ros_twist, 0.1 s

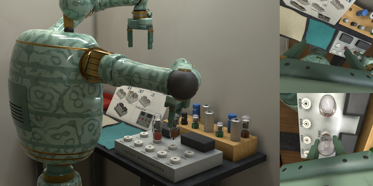R 339 -303 158, -5 17 -98, 95 32 1, 37. L 443 34 414, 0 0 -100, 14 -99 0, 110. Base. Camera -636 -1342 624, 60 76 -24, 79 -62 0

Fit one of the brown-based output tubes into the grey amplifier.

right_twist: {linear: {x: -0.011, y: -0.005, z: -0.045}, angular: {x: 0.00, y: 0.00, z: 0.00}}
right_gripper: {position: 0.029}
left_twist: {linear: {x: 0.000, y: 0.000, z: 0.000}, angular: {x: 0.00, y: 0.00, z: 0.00}}
left_gripper: {position: 0.110}
cmd_vel: {linear: {x: 0.000, y: 0.000}, angular: {z: 0.00}}
